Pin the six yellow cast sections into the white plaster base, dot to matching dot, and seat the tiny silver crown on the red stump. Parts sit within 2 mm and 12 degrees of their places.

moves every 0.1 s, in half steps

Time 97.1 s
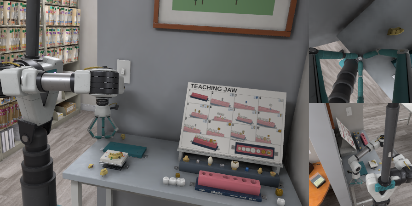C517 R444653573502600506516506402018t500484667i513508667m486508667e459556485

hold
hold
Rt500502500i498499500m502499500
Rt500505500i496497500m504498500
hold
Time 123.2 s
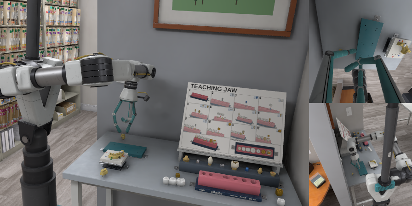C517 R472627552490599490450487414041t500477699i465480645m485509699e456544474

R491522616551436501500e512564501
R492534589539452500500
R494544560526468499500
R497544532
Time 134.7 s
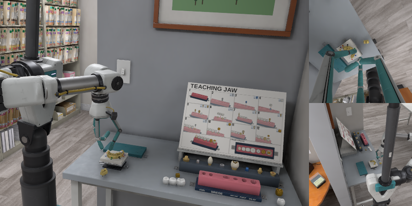C517 R460623489506599513402508485039t500480699i465480645m485509700e402550411

R492552449501576502500
R494564463501558502500
R496566477500538500500
R498556490500520500500
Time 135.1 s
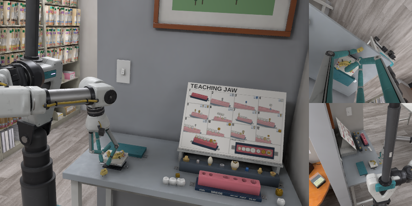C517 R459633482509599511402507517039t500480699i465480645m485509700e395554408

R499538498
R498522501
R499508503
hold
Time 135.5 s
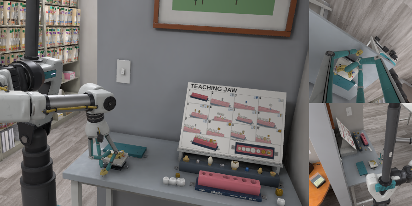C517 R459637481510599511402507519039t500480699i465480645m485509700e395556407

hold
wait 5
R499502503
R499508503498502501500
R498518505498504501500
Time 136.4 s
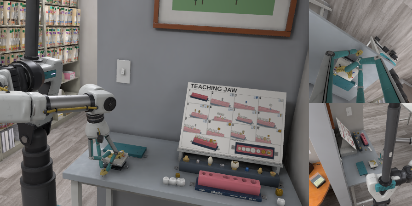C517 R459638482509599510402507520039t500480699i465480645m485509700e395557408

R498522505
R498520505
R499514503
R499508503
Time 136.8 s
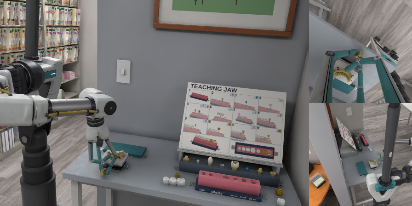C517 R459642482509599510402507521039t500480699i465480645m485509700e396558408

hold
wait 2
Rt500502501m503498501
hold
Rt500502501m504498500
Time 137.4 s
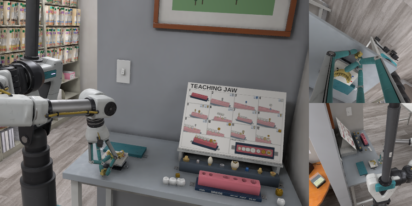C517 R459642482509599510402507521036t500481700i465480645m487507701e396558408

Rt500503501m505497499
Rt500504500m505497499
Rt500505500
Rt500505499m504497499
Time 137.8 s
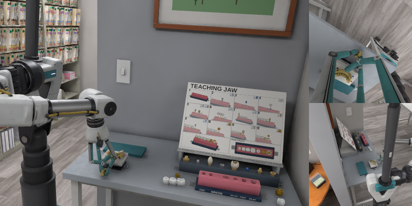C517 R459642482509599510402507521032t500484701i465480645m491506700e396558408

Rt500506499m505495498
Rt500507499m505494498
Rt500507498m505492497
Rt500508497m504491497
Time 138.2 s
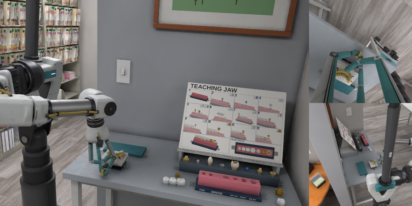C517 R459642482509599510402507521031t500486701i465480645m491507700e396558408

Rt500508497
hold
hold
R499492503
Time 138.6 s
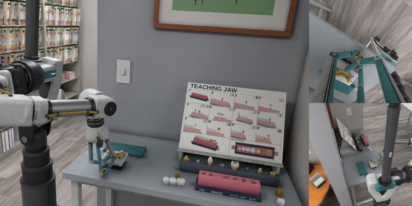C517 R459642482509599510402507521030t500487700i465480645m491507700e396558408

R499484503
R498468501
R499452503e490480498
R500432509500496500500e496472502
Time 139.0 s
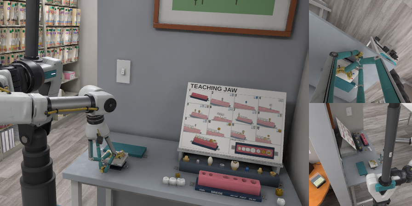C517 R459638482510599510402507521030t500487700i465480645m491507700e395557408

R502420523500490500500e510466508
R503418547499476503500e530466513
R506426572499462503500e555466524
R509448593499450503500e577476535
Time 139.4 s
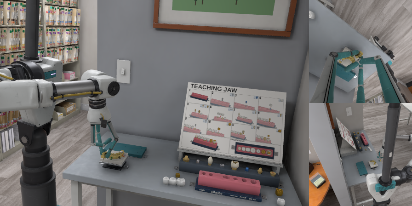C517 R460625488508599511401507509030t500487700i465480645m491507700e401550410

R510474605500446500500e584484541
R509502597500450500500e580500541
R507522578502460499500e560510532
R502526549503474501500
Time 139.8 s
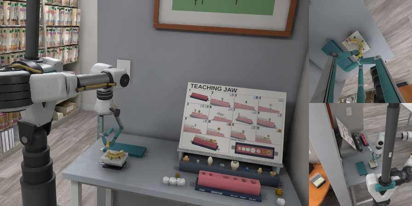C517 R461624504504599512402506480030t500487700i465480645m491507700e415548418

R501522526502486499500
R499512512
hold
hold
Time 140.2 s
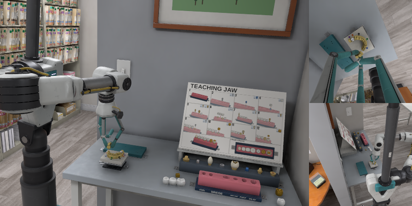C517 R461627507503599513404507474030t500487700i465480645m491507700e418550420

hold
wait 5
R499500503499500498500
R499502503500500496500
R496508502501500493500
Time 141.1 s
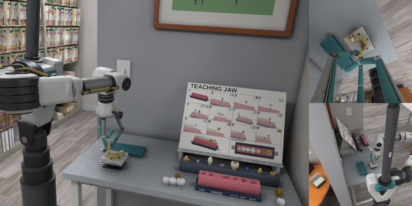C517 R461627507504599513404508474030t500487700i465480645m491507700e418550419

R496512502500500491500
R496516502501500493500
R499518503
R499516503
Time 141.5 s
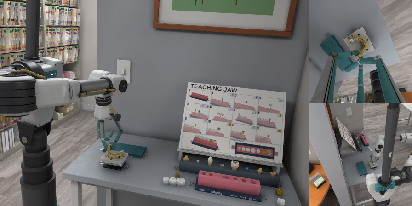C517 R461630507508599514404512474030t500487700i465480645m491507700e416551418

R499512503
R499506503
R499504503
hold
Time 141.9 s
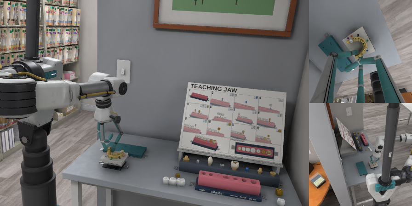C517 R461632507508599514404512474030t500487700i465480645m491507700e416553418

hold
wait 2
R499500503
R499502503
hold
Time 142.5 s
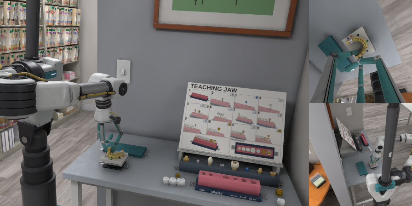C517 R461632507508599514404512474030t500487700i465480645m491507700e416553418

R499502503
R499502503
hold
hold
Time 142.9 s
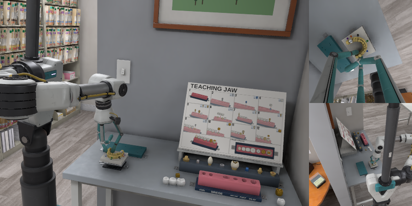C517 R461633507508599514404512474030t500487700i465480645m491507700e416553418

hold
Rt500497499m496502500
Rm497502499
Rm497502499
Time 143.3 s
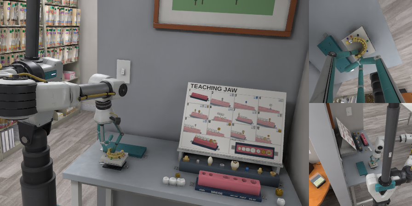C517 R461633507508599514404512474034t500484699i465480645m488509699e416553418

Rt500496500m497502500
Rt500495500m498500500
Rt500495500
Rt500497500m499499500
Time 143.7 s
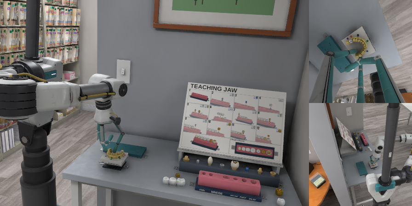C517 R461633507508599514404512474040t500478699i465480645m486509699e416553418

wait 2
R499492503
R498486501
R498474501
R498462501
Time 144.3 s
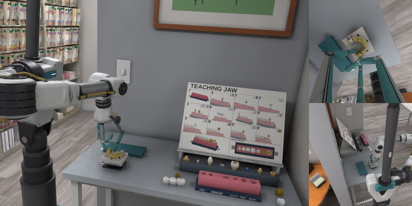C517 R461631507508599514404512474040t500478699i465480645m485509699e416552418

R498444501
R497432499
R495424498e484464498
R495424498
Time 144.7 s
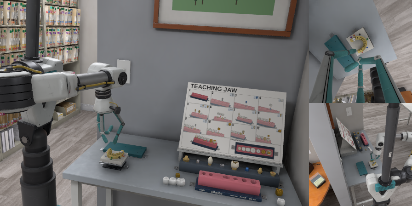C517 R461621507508599514404512474040t500478699i465480645m485509699e414548418

R496436500
R498452501
R498472501
hold
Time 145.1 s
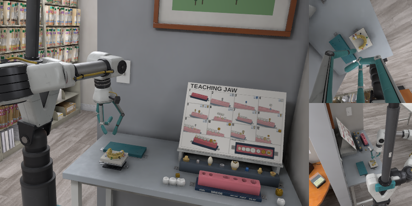C517 R461612506508599514404512474040t500478699i465480645m485509699e413544418

hold
hold
hold
hold
